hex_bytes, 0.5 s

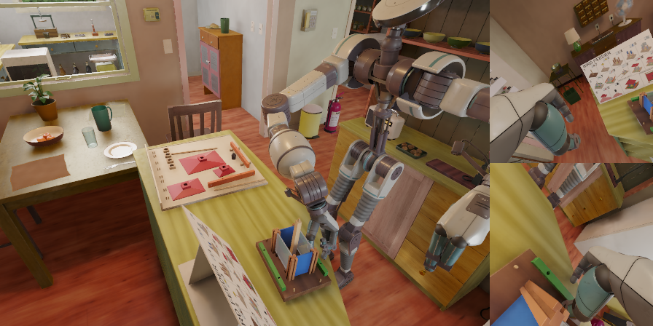R 266 782 608, -17 83 -53, 85 39 34, 26, tips 22 25 154, 22 89 154, 8 54 93. L 406 474 364, 0 100 0, 77 0 63, 15, tips 21 -33 153, 23 -83 155, 8 -54 93. Base. Camera 822, 1 56 83, 100 -2 0

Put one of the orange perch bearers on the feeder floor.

79B79F72B800800800C7C800800800800800800800800800800800800800800800E09800800800800800800800800800800800800
